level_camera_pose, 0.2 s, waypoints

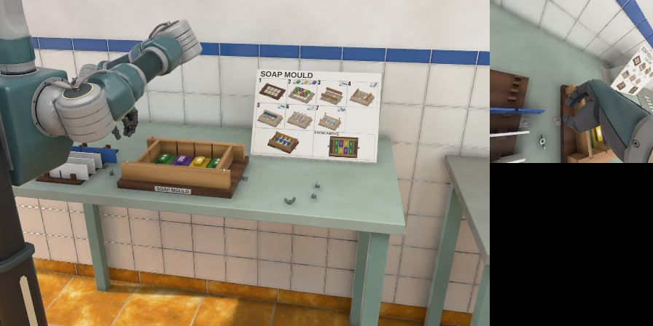R -392 551 1438, -1 100 -2, 61 2 79, 20, tips 15 29 124, 24 64 125, 6 64 125, -10 40 66, -21 39 60. Base. Camera 669, 0 42 91, 100 1 0
R402638610499600498561502579020t500500500i500500500m500500500r500500500l500500500 B500500500

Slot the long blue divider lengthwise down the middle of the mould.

R386638614499600499544502590020
